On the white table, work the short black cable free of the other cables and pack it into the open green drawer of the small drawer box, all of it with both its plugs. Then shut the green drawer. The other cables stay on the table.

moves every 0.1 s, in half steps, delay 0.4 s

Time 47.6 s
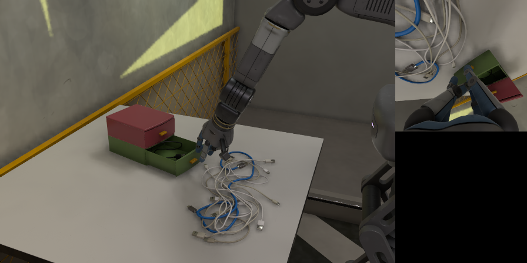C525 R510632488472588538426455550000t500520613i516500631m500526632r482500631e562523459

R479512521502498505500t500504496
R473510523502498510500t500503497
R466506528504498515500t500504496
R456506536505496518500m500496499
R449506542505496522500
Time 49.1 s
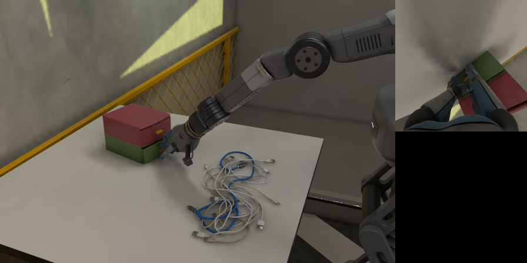C525 R483640508447573542441432543000t500521612i520500631m500525630r482500631e566557467

R505484498t500504495
R509476495t500502497m500495499
R520472487m500498499
R530470479t500502498m500499499
R537458474t500503497
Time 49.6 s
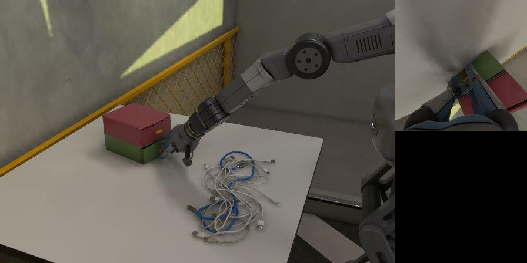C525 R483640508446573542441432543000t500520612i520500631m500524631r482500631e566557467

R544442470t500502498
R547428467t500502498
R547422467t500502499m500498500
R542430474500500500500t500502498
R532444480t500502499
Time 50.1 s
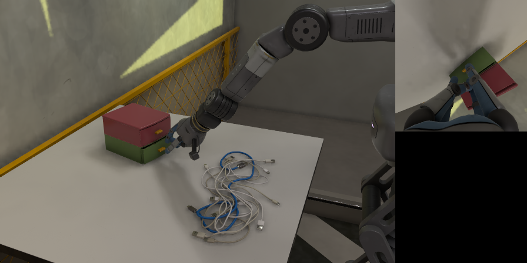C525 R489632504446573542441432543000t500520612i520500631m500524630r482500631e563539466

R521466488t500502498
R511486496m500497499
hold
Rt500502498
Rm500497500
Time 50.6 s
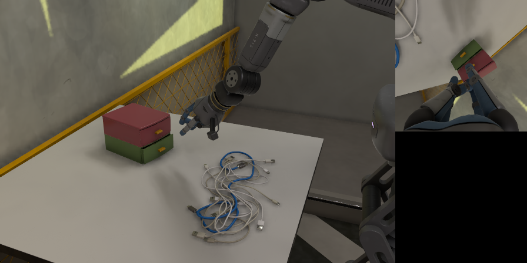C525 R499614496446573542441432543000t500521612i520500631m500525631r482500631e565514463

hold
R502500501
R502510501e500514500
R502526501e500530500
R502542501e500546500
R502546501e500548500
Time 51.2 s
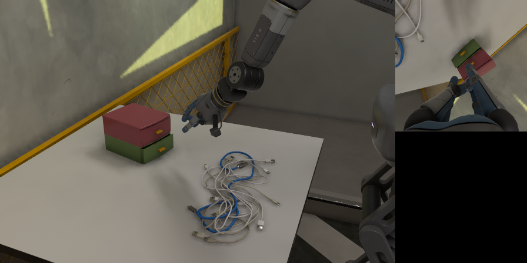C525 R501613496446573542441432543000t500521611i520500631m500525631r482500631e566512462

R504544502e500548500
R504536502e500540500
R502524501e503528499
R502506501
hold
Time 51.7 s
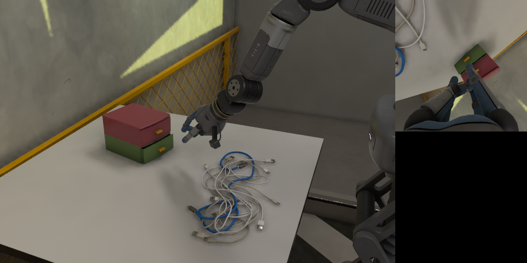C525 R500622496446573542441432543000t500521611i520500631m500525631r482500631e565521462

hold
hold
hold
R489504508
R477512515
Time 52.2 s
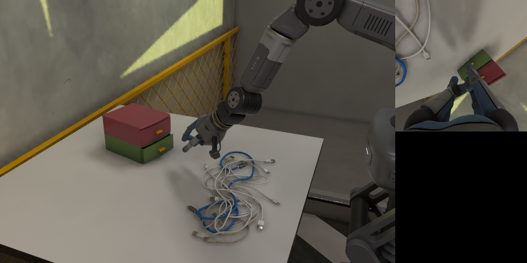C525 R500628496446573542441432543000t500521611i520500631m500525631r482500631e566527462

R468518525
R462520528
R462522528m500497499
R465520525
R472516520
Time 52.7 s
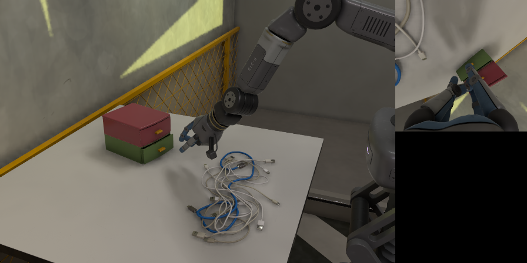C525 R498629497446573542441432543000t500521611i520500631m500525631r482500631e565530463

R479514516
R482516514
R485516513m500497500
R488516512
R494516508
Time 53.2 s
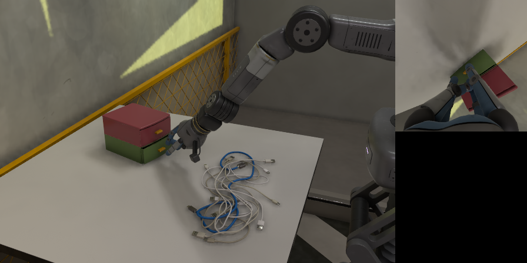C525 R488635504446573542441432543000t500521611i520500631m500525630r482500631e563543466

R497514505
R498512504
R497510505m500495499
R496508509m500493499
R494506508t500502498m500491499
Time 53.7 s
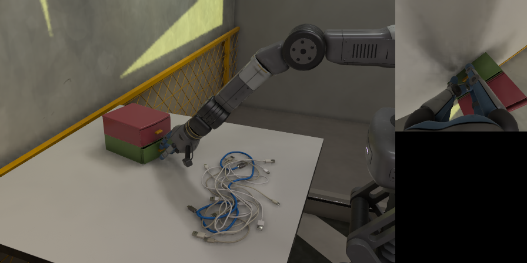C525 R483640507446573542441432543000t500521611i520500631m500525631r482500631e563553467

R495506506t500502499m500489499
R500506504t500502499m500488498
Rm500486498
hold
Rm500485497
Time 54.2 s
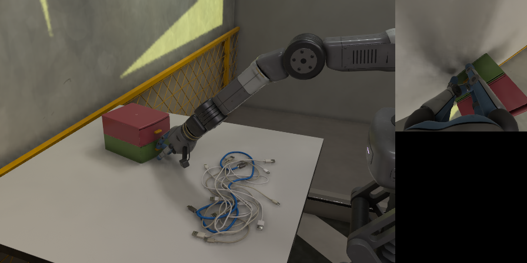C525 R481641509445572543442431542000t500522610i520500631m500528631r482500631e563558467

R506506501m500484497
R509496500m500483497
R513486495t500503497m500483496
R525476485t500503497m500483496
R536462475t500503497m500490497
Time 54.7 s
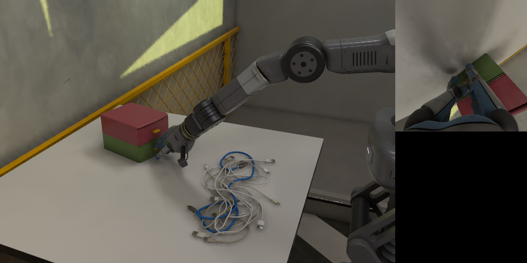C525 R480641509445572543442430542000t500522611i520500631m500527632r482500631e563559468

R544446470m500498499
R544432468t500503496m500499499
R544422470m500498499
R543418472t500500499m500496498
R536430475m500497499
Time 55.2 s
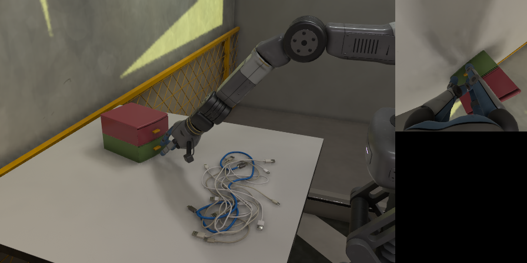C525 R485635506446573542441431543000t500521612i520500631m500524631r482500631e563548467

R527448482t500501499
R515470492t500501500m500498499
Rt500501499
hold
Rm500497500
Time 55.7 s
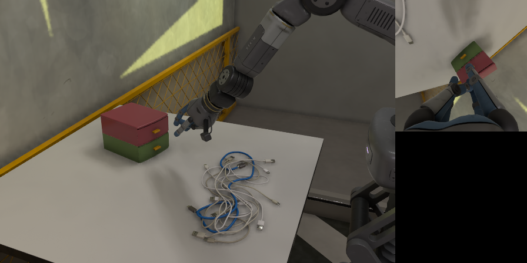C525 R495616498446573542441431543000t500521611i520500631m500525630r482500631e568522463

Rt500501499
Rt500501500
Rt500497503i503500500m500499500r497500500
Rt500475516i516500501m500513501r483500502
Rt500448521i535500498m500533498r464500499
Rt500427513i547500493m500544493r454500493
Rt500430498i537500493m500537492r462500491
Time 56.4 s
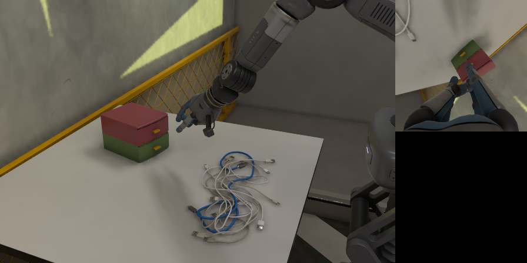C525 R496614497446573542441432543000t500522611i520500631m500525630r482500631e570519462

Ri526500491r475500491
Rt500478493m500510496
hold
Rt500498498m500501499r498500499
Rt500500499
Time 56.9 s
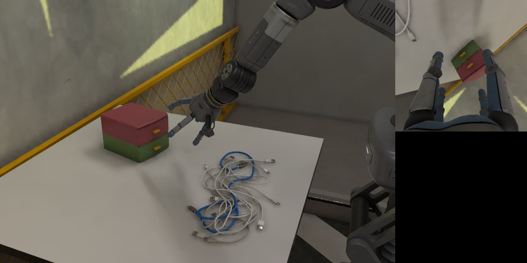C525 R496614497446573542441432543115t500439629i562500628m500568625r436500627e570519462

Rt500501499i501500500m500499500
hold
hold
hold
hold
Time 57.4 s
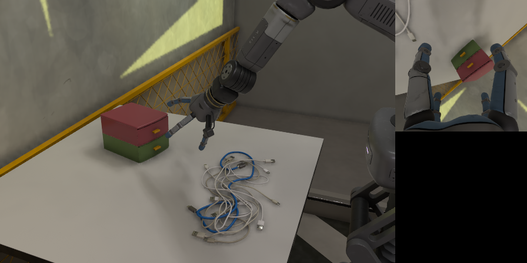C525 R496614497446573542441432543126t500427623i572500623m500573623r427500623e570519462

hold
hold
hold
hold
hold
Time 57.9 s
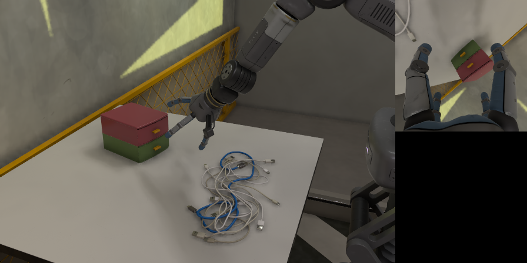C525 R496614497446573542441432543126t500428623i573500623m500572623r427500623e570519462

hold
hold
hold
hold
hold
